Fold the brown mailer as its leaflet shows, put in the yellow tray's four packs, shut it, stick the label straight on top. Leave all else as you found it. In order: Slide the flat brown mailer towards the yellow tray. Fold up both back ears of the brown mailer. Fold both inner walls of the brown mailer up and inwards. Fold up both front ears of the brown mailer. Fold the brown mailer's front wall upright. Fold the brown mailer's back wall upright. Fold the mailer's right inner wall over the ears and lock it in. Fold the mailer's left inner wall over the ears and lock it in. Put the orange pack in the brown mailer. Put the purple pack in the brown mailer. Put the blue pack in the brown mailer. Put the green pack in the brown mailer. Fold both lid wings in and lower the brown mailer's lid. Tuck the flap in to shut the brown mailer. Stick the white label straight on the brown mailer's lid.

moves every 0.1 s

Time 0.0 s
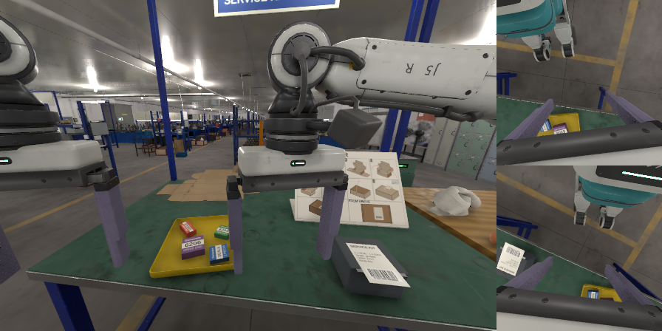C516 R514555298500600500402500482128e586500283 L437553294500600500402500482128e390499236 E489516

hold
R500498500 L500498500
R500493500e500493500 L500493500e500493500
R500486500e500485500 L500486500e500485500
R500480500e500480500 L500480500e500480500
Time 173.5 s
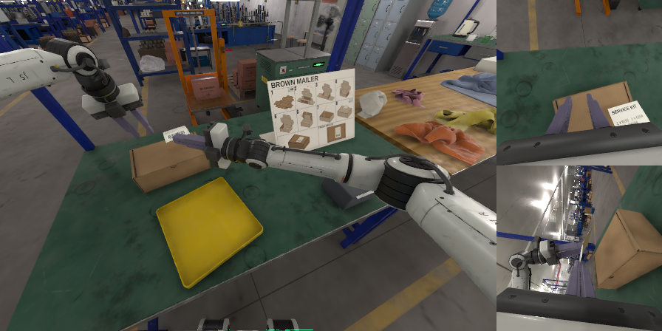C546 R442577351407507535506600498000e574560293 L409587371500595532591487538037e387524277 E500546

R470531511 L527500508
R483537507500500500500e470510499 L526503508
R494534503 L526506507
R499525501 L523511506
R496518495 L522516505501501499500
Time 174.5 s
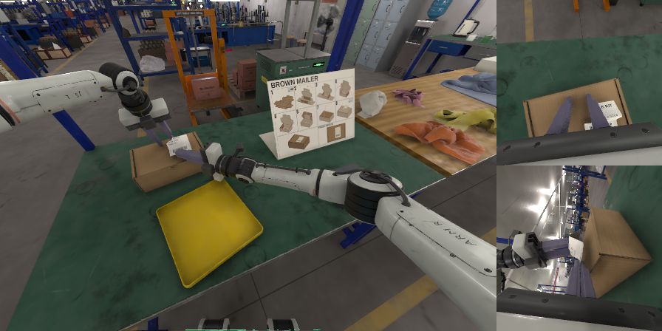C546 R438596357409508540507600497000e560568292 L422599374498595532591489539035e394528284 E500546

L509512502
L509513502
hold
hold
R491490491 L509501502
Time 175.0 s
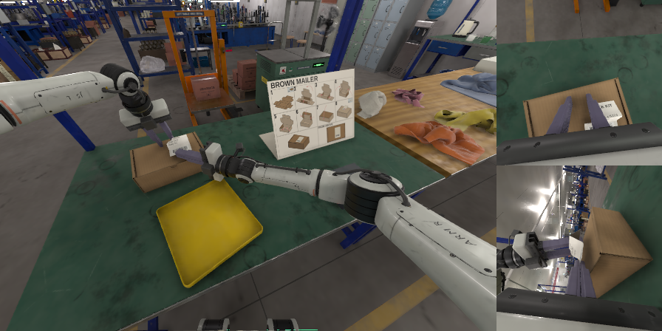C546 R438596357409508540508600497000e560568292 L422599374497595532591489539035e394529284 E500546

R494482493 L507488501
R496475492 L505477501
R498474491 L500472500
R498482493 L490475499
R498490495 L479478497
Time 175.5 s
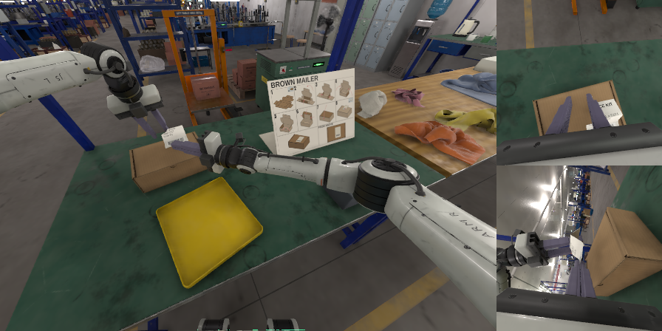C546 R438586355407507537507600497000e563562294 L421589374500595532592488538037e393525282 E500546

R499495498 L473482493
L476485492
L486492495
hold
hold
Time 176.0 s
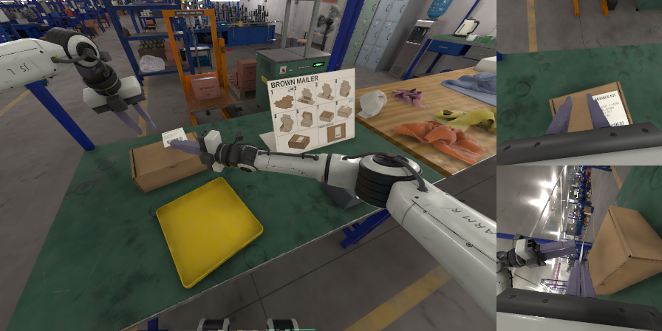C546 R438585355406507535507600498000e563559295 L411583371500595532592487538037e388523278 E500546

R493500496500497500500 L508495507e509494506
R486502493500495500500 L516492513
R490508495500496500500 L520495511501500500500
R497513499 L521502504
R500516500 L519508500
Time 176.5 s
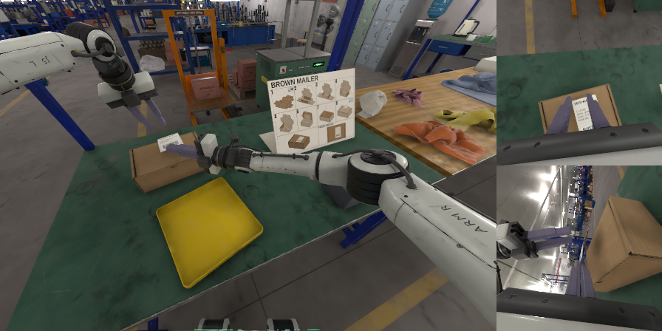C546 R434589353405507529507600498000e558557295 L421581375500594533592487538037e394521282 E500546

R500516500 L516512499
R500516500 L510517500
R500513500 L504519500
R500507500 L501521500
R500503500 L500523500
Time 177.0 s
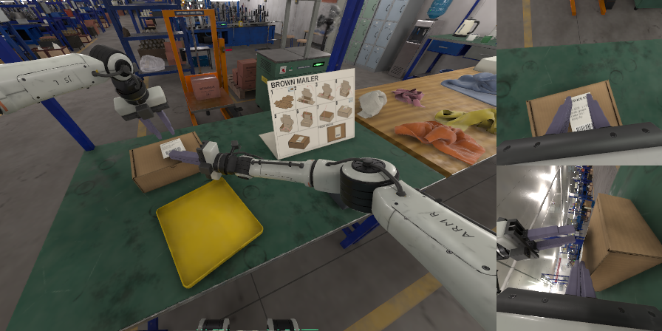C546 R434595353405507530507600498000e556562294 L424592375500594533592487538037e395525283 E500546

L500522500
L500519500
L500515500
L500512500
L499510500
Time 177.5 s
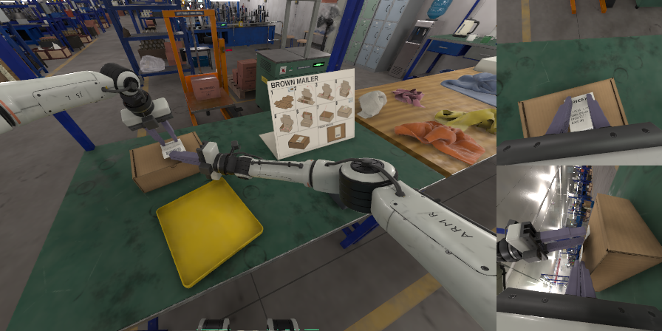C546 R434596353405508530507600498000e555562294 L424599375500594533592486538036e394529284 E500546

L499512500
L499513500
hold
hold
R500496499
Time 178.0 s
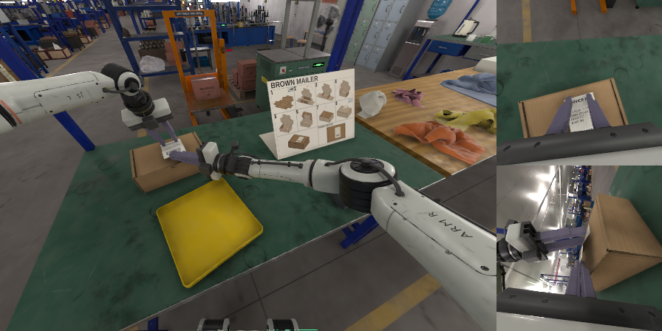C546 R434596353405508530508600498000e555562294 L424599375500594533592487538036e394529284 E500546

R500495499500500501514
R500495499e503496501
hold
hold
hold
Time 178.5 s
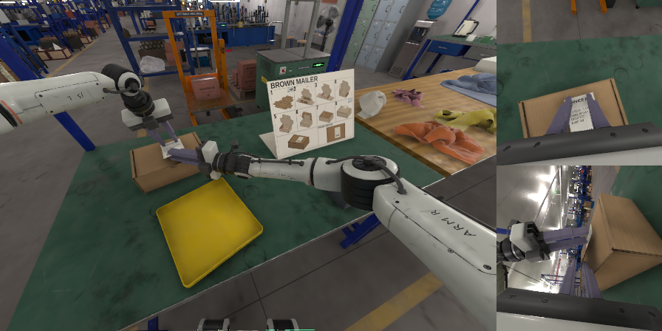C546 R434594353405507530507600498014e556560295 L424599375499594533592487538037e394529285 E500546

hold
R501501501500500500504
R506499498
R511497494
R516496492
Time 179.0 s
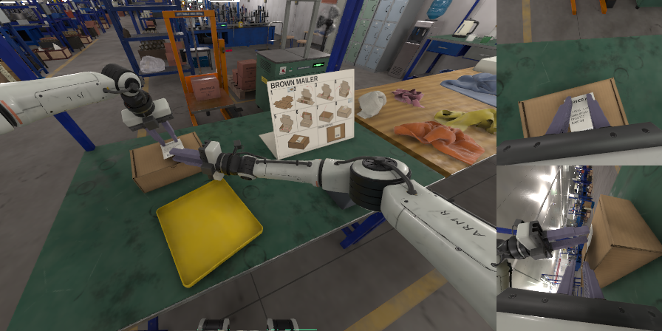C546 R437593351405507530507600498018e560561295 L424599375499594533592487538036e394529285 E500546

R520494490 L499512500
R525487490 L500506499
R529480492500499500540 L502499496
R529480495500499499540 L508495486
R526484496499499498540 L513494476
